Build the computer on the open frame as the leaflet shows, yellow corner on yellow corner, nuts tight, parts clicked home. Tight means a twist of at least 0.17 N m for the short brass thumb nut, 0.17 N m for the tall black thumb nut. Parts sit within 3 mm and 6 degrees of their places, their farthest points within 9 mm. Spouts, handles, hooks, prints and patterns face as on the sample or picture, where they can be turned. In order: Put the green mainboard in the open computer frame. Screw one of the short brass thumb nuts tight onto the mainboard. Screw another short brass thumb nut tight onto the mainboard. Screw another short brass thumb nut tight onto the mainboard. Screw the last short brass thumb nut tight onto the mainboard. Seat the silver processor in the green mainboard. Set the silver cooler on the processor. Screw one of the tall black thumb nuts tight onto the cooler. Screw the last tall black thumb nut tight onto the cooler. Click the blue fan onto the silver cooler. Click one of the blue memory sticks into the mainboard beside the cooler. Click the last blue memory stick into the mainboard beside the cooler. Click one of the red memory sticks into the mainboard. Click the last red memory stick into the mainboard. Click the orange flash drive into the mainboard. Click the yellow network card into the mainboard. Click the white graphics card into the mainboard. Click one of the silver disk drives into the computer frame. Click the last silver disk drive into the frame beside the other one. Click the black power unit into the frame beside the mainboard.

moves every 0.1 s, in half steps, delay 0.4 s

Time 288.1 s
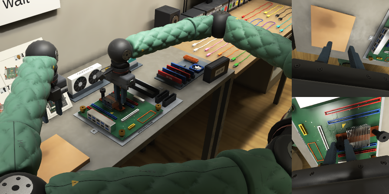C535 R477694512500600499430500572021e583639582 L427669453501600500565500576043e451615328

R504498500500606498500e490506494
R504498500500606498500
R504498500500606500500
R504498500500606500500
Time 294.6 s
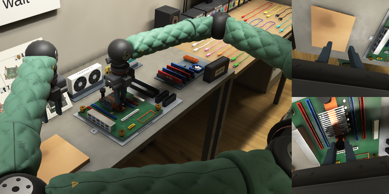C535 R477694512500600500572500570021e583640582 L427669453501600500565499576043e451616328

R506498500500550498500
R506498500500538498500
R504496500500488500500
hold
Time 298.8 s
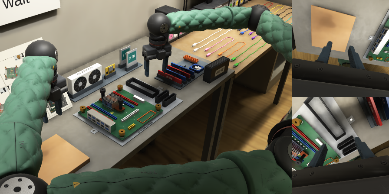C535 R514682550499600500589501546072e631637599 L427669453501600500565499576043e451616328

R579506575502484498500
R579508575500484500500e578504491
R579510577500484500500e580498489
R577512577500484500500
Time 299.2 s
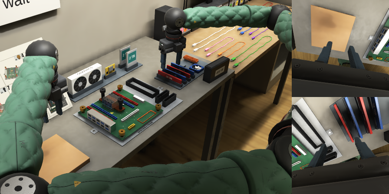C535 R529683566499600500583501556072e654637601 L427669453500600500565500576043e451616328

R577518573500484500500
R573530569500484500500
R561540561502486500500
R541546539502492498500
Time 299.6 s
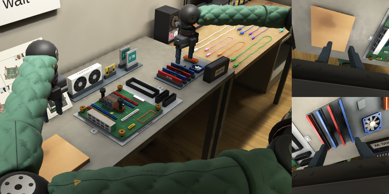C535 R548686585500600500574500567072e674637599 L427669453500600500565500576043e451616328

R520542516500496500500
R506526504500498500500
hold
hold
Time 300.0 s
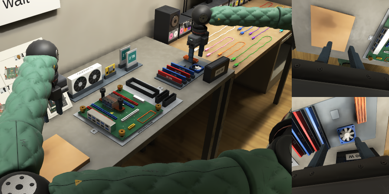C535 R563693601499600500566501575072e690639595 L427669453500600500565500576043e451616328

hold
hold
hold
R498494496
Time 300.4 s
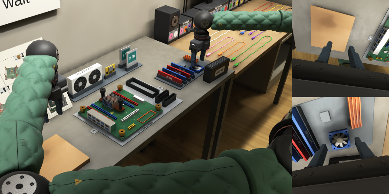C535 R566699604500600500564500576072e693641594 L427669453500600500565500576043e451616328

hold
R498496496
hold
hold
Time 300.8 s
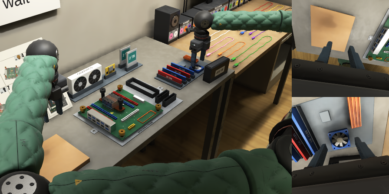C535 R566699604500600500565500576072e693640594 L427669453500600500565500576043e451616328

R502514496
R504532496
R504536496
R502528498
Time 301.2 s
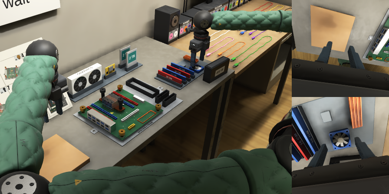C535 R565699603500600500565500576072e692640594 L427669453500600500565500576043e451616328

R500514498
Re486500504
hold
R500496496502500500460
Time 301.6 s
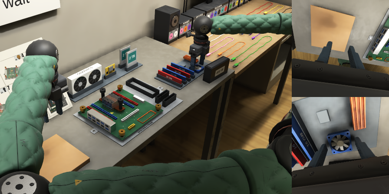C535 R566706603500600500565500576072e692642594 L427669453500600500565500576043e451616328

R502498496502500500460
R500496498500500500460
R500496498500500500460
R500496498500500500490
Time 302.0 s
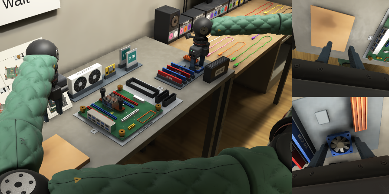C535 R566707603500600500565500576072e692642594 L427669453500600500565500576043e451615328

R502496498500500500490
R502496498500500500490
hold
hold
hold
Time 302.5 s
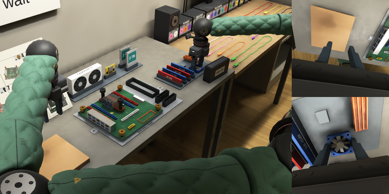C535 R566707603500600500565500576055e692642594 L427669453500600500565500576043e451615328

hold
R498470496e486508506
R492440492e484504506
R474424476e466496511
R455420459e444486517
R439430447e424490523
R431438441
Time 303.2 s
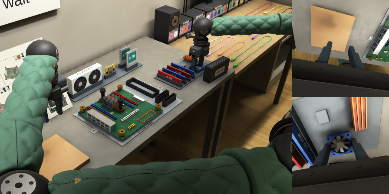C535 R566706603500600500565500576055e692642594 L427669453500600500565500576043e451616328

R425444435
R423448435
R423458433
R421462431
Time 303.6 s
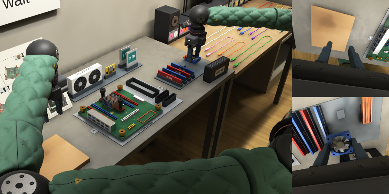C535 R557689595500600500565500576055e684639597 L427668453500600500565500576043e451616328

R421466431
R419468431e390490502
R417470429e384486496
R417474429e386490492
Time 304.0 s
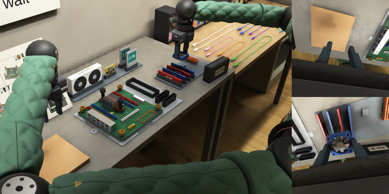C535 R540679581500600500565500576055e664638600 L427669453500600500565500576043e451617328

R417478429e388496488
R421480433e388496482
R419482431e390492478
R417486429
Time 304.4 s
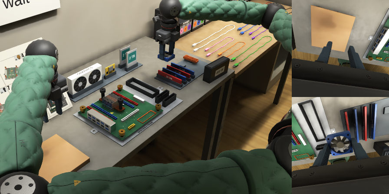C535 R522672566500600500565500576055e642635600 L427669453500600500565500576043e451616328

R417488429
R419494431
R421500433
R419508431
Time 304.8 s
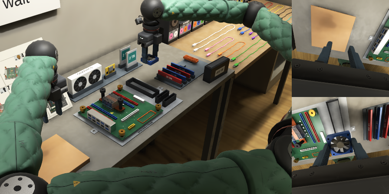C535 R503668550500600500565499576055e619632597 L427669453501600500565500576043e451616328

R423524433
R429540439
R451562457
R472580476
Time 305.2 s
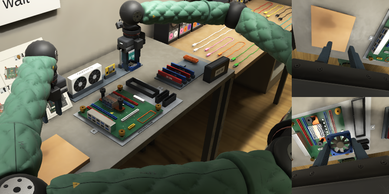C535 R487667536500600500565499576055e597631589 L427669453501600500565499576043e451616328

R490576490
R500556498
R504528500
hold
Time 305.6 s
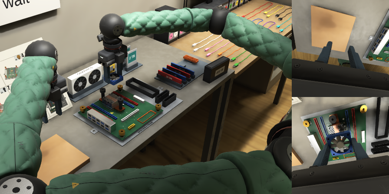C535 R469677521501600501565499576055e581635580 L427669453501600500565499576043e451616328

hold
hold
hold
hold
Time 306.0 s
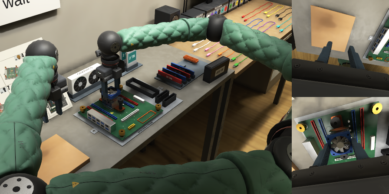C535 R468690520500600500565500576055e579642580 L427669453500600500565500576043e451616328

R504498502
R506498504
hold
R504496502
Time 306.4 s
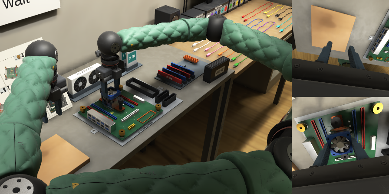C535 R468690520500600500565500576055e579642580 L427669453501600500565499576043e451616328

hold
hold
hold
R502502498
